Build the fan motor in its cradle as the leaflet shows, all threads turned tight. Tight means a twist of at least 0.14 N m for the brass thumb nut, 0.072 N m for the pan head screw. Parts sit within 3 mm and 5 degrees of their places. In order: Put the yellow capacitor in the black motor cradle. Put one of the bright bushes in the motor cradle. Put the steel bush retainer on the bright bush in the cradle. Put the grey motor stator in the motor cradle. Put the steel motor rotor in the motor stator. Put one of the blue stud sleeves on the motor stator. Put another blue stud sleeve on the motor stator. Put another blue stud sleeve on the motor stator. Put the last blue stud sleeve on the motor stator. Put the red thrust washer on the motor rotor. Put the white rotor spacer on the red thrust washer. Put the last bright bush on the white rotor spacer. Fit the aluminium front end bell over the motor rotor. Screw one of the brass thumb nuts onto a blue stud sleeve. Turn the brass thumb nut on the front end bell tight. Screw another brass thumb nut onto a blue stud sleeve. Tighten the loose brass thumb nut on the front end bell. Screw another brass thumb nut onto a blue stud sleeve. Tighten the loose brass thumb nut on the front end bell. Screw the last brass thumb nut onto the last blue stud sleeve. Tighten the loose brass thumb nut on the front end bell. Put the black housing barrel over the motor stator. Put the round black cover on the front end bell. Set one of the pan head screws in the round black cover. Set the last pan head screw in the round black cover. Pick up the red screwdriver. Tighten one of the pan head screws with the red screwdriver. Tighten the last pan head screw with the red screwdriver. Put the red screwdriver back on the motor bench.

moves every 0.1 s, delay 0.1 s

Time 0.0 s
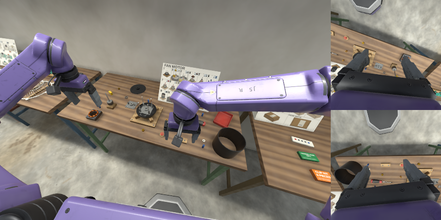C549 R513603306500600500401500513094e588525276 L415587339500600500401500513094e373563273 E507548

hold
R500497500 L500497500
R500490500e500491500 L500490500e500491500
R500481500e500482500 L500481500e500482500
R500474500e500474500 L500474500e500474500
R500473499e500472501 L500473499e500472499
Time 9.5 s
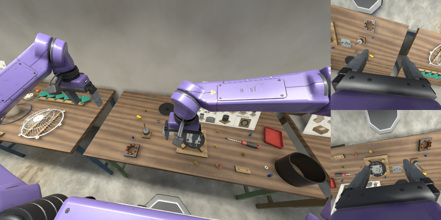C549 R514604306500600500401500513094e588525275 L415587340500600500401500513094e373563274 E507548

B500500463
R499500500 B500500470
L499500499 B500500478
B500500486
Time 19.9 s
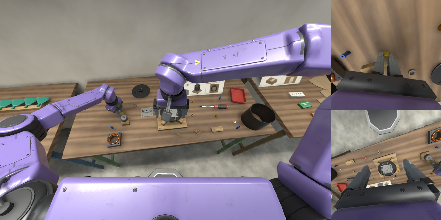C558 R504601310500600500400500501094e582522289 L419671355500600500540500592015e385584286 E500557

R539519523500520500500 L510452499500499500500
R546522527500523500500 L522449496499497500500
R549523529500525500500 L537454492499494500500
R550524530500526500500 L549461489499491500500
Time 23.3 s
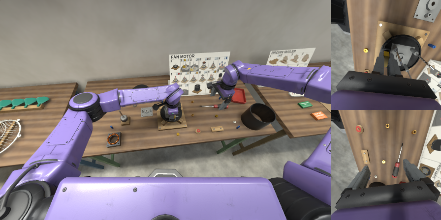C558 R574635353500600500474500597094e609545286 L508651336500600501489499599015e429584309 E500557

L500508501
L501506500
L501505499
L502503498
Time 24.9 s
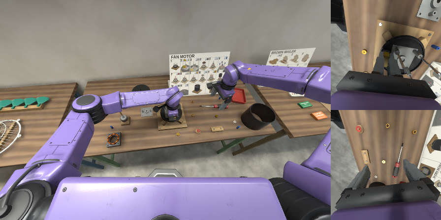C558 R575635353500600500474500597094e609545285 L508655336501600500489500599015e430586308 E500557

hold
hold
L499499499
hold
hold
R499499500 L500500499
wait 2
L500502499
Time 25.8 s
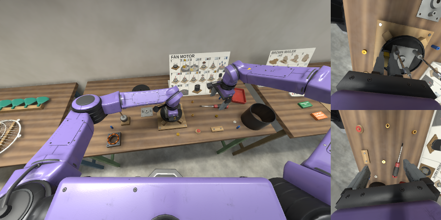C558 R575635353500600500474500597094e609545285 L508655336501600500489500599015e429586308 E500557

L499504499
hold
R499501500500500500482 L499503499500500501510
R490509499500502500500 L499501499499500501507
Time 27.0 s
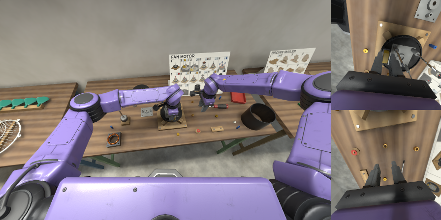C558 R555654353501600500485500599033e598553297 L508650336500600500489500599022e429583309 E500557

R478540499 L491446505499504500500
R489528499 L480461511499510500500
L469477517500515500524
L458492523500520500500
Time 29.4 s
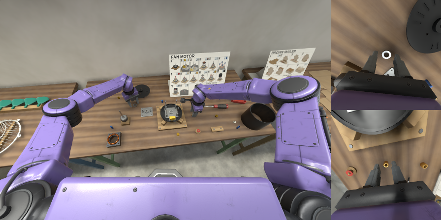C558 R546668352500600500489500599033e590561303 L441670374500600499583501556046e409585303 E500557

hold
hold
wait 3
L501499501
hold
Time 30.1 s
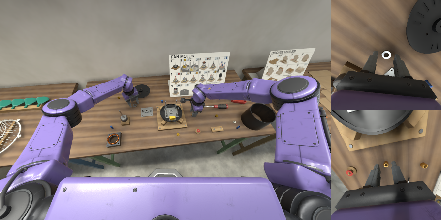C558 R546668352500600500489500599033e590561303 L442670374500600500583500556046e409585303 E500557

hold
L500500500
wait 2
R501508500
R503515500
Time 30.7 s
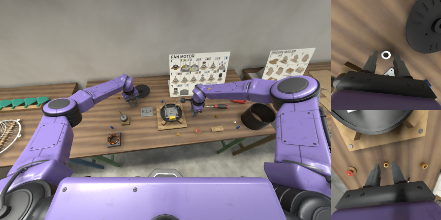C558 R546668352500600500489500599033e590561303 L442670374500600500583500556046e409585303 E500557

R503518500
R502514501501501501500
R501509500
hold
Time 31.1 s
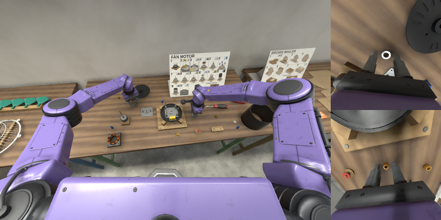C558 R547672352500600500489500599033e590564304 L442670374500600500583500556046e409585303 E500557

R500501500500500500500
R500500500
R500500500
hold
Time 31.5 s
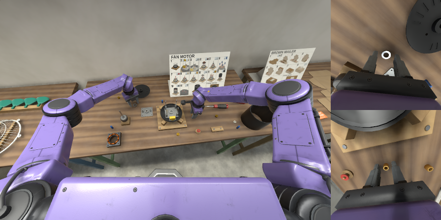C558 R547673352500600500489500599033e590565304 L442670374500600500583500556046e409585303 E500557

hold
R500500500500500500467
hold
hold
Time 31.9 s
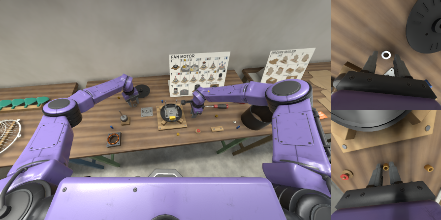C558 R547673352500600500489500599014e590565304 L442670374500600500583500556046e409585303 E500557

hold
R500493500
R498480499
R492464499
R483450499
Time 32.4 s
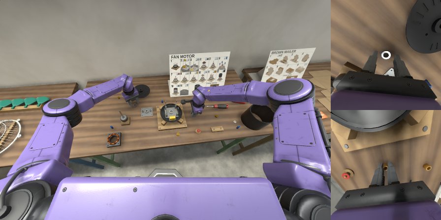C558 R547671352500600500489500599014e590564303 L442670374500600500583500556046e409585303 E500557

R473443498
R465440498
R461440497
R459440497e482466498
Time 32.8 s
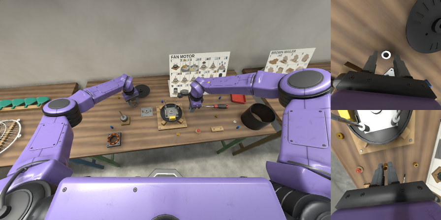C558 R539654352500600501489499599014e590555302 L442670374500600500583500556046e409585303 E500557

R459442497
R458446496
R456456496
R453470496500499500500
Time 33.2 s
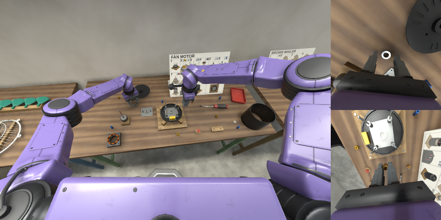C558 R527636351500600500489500599014e584545302 L442670374500600500583500556046e409585303 E500557

R454489496
R459510497
R469530497
R478546498
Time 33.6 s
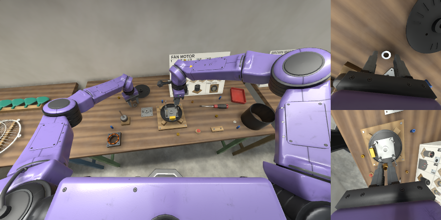C558 R513633350500600500489500599014e576543304 L442670374500600500583500556046e409585303 E500557

R487553499
R493551499
R497539499
R499524499
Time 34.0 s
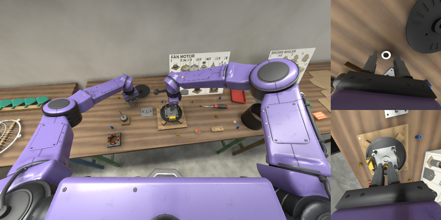C558 R509648350500600500488500599014e569552308 L442670374500600500583500556046e409585303 E500557

hold
hold
hold
hold
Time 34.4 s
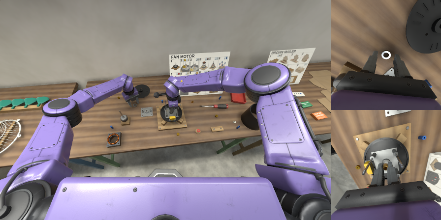C558 R508652350500600500488500599014e568555309 L442670374500600500583500556046e409585303 E500557

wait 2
R500501500 L501506500
R500503501 L502512499
R500506501 L502515499
R500507501 L501513499
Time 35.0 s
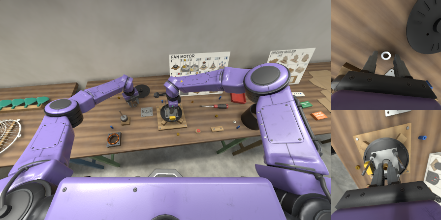C558 R508653350500600500488500599014e568555309 L442672374500600500583500556046e410586303 E500557

R500507500
R500506500 L500504500
R500506500
R500505500
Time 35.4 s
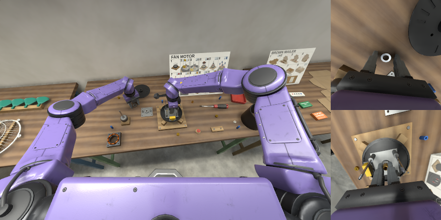C558 R508655350500600500488500599014e568557309 L442675374500600500583500556046e411588303 E500557

R500504500
hold
hold
hold
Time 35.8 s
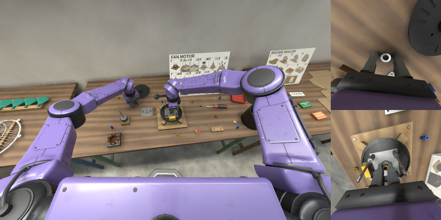C558 R508656350500600500488500599014e567558309 L442675374500600500583500556046e411588303 E500557

hold
R499502500
R499503500
hold
L500500500
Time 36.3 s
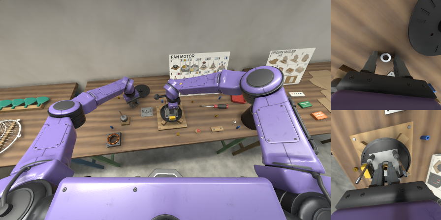C558 R508657350500600500488500599014e567558309 L442675374500600500583500556046e411588303 E500557

hold
R500501500500500500510 L500500500500500500460
R500501500500500500508 L500500500500500500460
L500500500500500500460
L500500500500500500490
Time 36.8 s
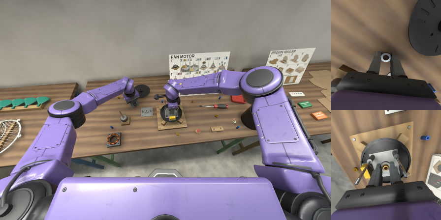C558 R508657350500600500488500599023e567558309 L442675374500600500583500556026e411588303 E500557

R500493500 L500500500500500500490
R500479500 L500500500500500500490
R500459500
R500442500
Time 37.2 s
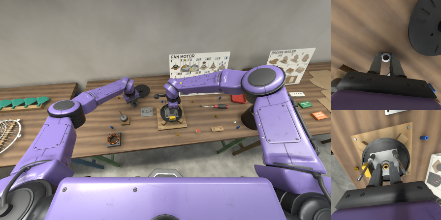C558 R508654350500600500488500599022e568557309 L442675374500600500583500556026e411588303 E500557

R503435499e510461489 L501493499
R509439499 L503480499e492493498
R519452497 L511466496500502500500
R532470495 L523457492500505500500
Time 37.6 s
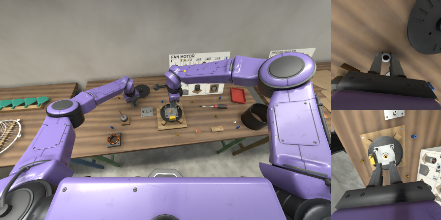C558 R510636350500600501488499599022e571547306 L443672374500600500583500556025e410587303 E500557

R547485493 L537454487499508500500
R561495492 L548454483499510500500
R571501491 L554455480499511500500
R576503490 L557455479499511500500
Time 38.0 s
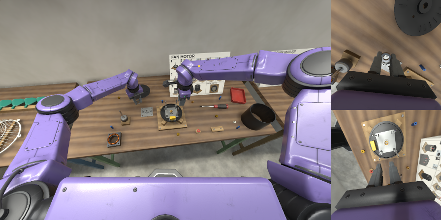C558 R524630348500600501488499599022e582541301 L454659370500600500587500549025e408581304 E500557

R577504489 L558455478500512500500
R577504489 L558455478500512500500
R578504489 L558455478500512500500
R578504489 L558455478499512500500
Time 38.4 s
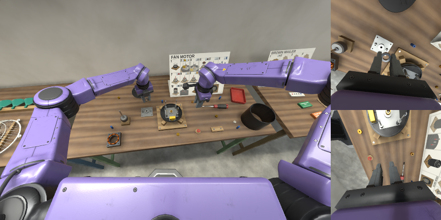C558 R547631345499600501488499599022e599540292 L471645364500600500593500538025e411574306 E500557

R578504489499500499500 L560458477499512500500
R578504489e537506461 L563464476499513500500
R578504489 L564474476500513499500
R579504489 L563484477500513499500
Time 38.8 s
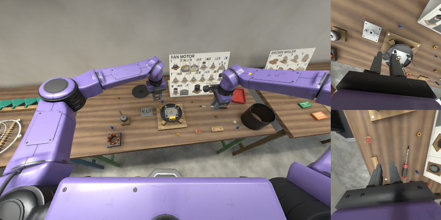C558 R570633342499600500488500599022e613542280 L489633357500600500597501525025e420567309 E500557

R579504489 L555500480500511499500
R579504489 L543517484500509500500
R578504489 L528535489500506500500
R577504489 L515548494
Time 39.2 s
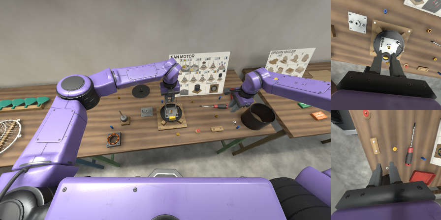C558 R594634339499600500488500599022e622546268 L506633351500600499599500514025e432566311 E500557

R568504490 L506554497
R554504492 L502551499
R537503495 L500540499
L499525500
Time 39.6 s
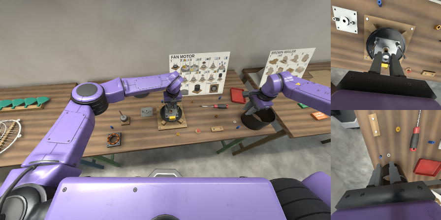C558 R614635336499600500488500599022e628552258 L508648350500600499599500512025e436574311 E500557

R510500499 L499512500
hold
hold
hold
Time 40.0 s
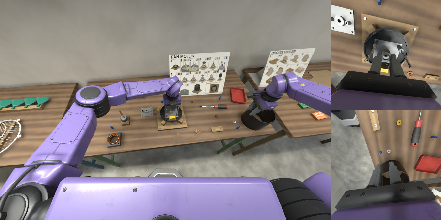C558 R618635335500600500488500599022e628553257 L508653350500600500599500512025e437578310 E500557

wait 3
L501501500
L501502499
L501504499501501500500
L501505499
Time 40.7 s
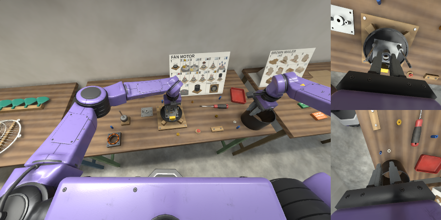C558 R618635335500600500488500599022e628553257 L509653350500600499599500512025e437578310 E500557

L500506500
L500506500
L500507500
L500506500
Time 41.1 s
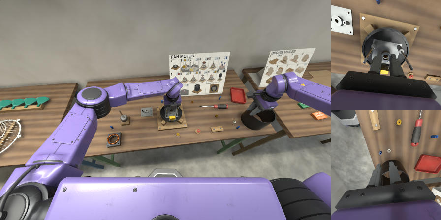C558 R618635335500600500488500599022e628553257 L509655350500600500599500511025e437579310 E500557

hold
L500502500
hold
hold
hold
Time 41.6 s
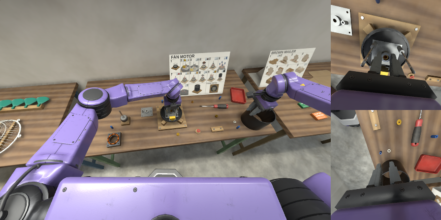C558 R618635335500600500488500599022e628553257 L509656350500600500599500511025e438580310 E500557

L500502500
L500503500
hold
L500502500500500500510
L500501500500500500509
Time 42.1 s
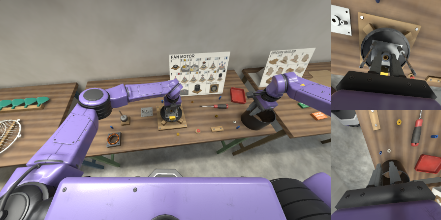C558 R618635335500600500488500599022e628553257 L509657350500600500599500511025e438580310 E500557

hold
hold
R501499500 L499498500
R508495502500494500500 L499485500
R516491503500487500500 L499468500
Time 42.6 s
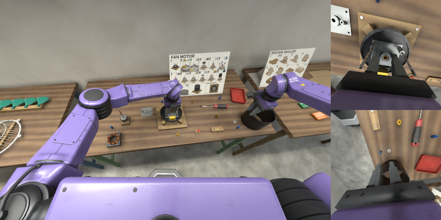C558 R618635335500600500488500599022e628553257 L509657350500600500599500511034e438580310 E500557

R524486505500481500500 L498449499
R529484506500478500500 L495437496500500500518
R531482506500477500500 L487437493
R531482506500476500500 L477445488499499500531
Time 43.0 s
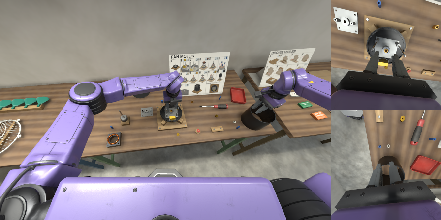C558 R625631337500600500470500595022e628552256 L508642349500600501599500511052e435573311 E500557

R531482506500476500500 L462462482
R530483507500476500500 L450478475499499500524
R529483506500477500500 L439493470e435495484
R526485506500479500500 L433503467e429501477
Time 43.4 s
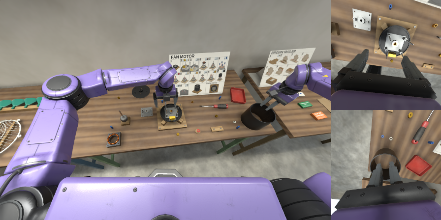C558 R634626339500600500447500585022e627550257 L497630344500600501599500512094e423565309 E500557

R519489504500485499500 L430511465e431505472
L429517465499499500500e432507466
L430522465e437509462
L431525465
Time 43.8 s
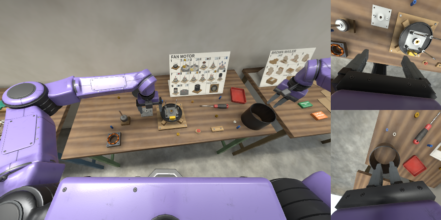C558 R640623340500600500434500575022e627549259 L476633334501600501599499513094e402565302 E500557

L431527465
R500500500500500500500 L431528465
L432527465500499501500
L432527465
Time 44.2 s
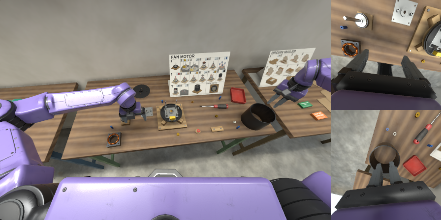C558 R641623340500600500434500575022e627549259 L455641324501600500599499513094e384568288 E500557

L433526465
L433526466499499500500
L437526468
L444527472
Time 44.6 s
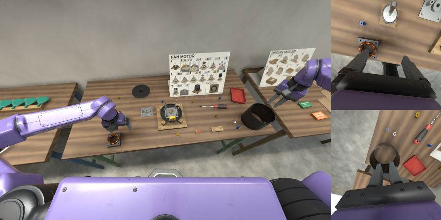C558 R641623340500600500434500575022e627549259 L435649314501600501599499514094e371570268 E500557

L458531478
L472532485
L485525492
hold
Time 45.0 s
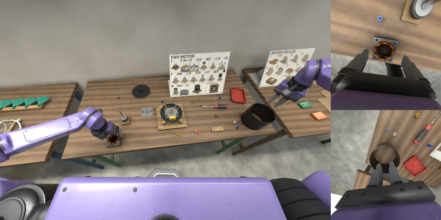C558 R641623340500600500434500575022e627549260 L422659308501600500599499514094e366572253 E500557

R500500500
hold
hold
hold
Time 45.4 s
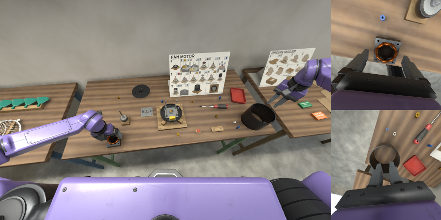C558 R641623340500600500434500575022e627549259 L421661307501600500599500514094e366573253 E500557

hold
L501511501
L501521501500499501500
L501529501
L500529501
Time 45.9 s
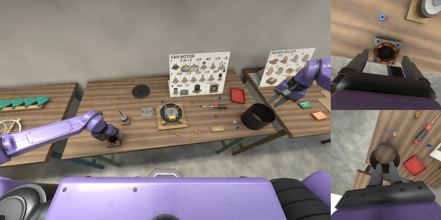C558 R640623340500600500434500575022e627549259 L421663307500600500599500515094e366573254 E500557

L500524500
L500517500
hold
hold
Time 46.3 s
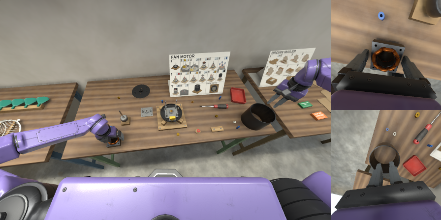C558 R641623340500600500434500575022e627549259 L421671307500600500599500515094e367574258 E500557

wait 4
L500500500
hold
hold
L500500500500500500460
L500500500500500500460
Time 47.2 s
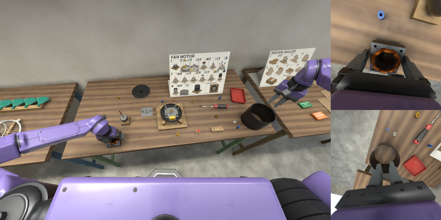C558 R641623340500600500434500575022e627549259 L421672307500600500599500515094e367575259 E500557

L500500500500500500460
L500500500500500500490
L501493500500500500490
L504480502500502500490
L512468506500506500500
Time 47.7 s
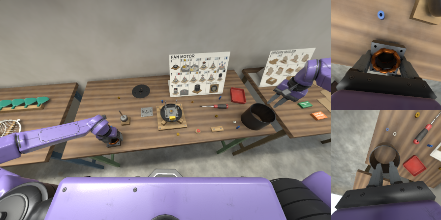C558 R641623340500600500434500575022e627549259 L421672307500600500599500515076e368575259 E500557

L524461512501513500500
L536460517500519500500e508495525
L545463521500523500500e514497537
L550466524500525500500e519495545
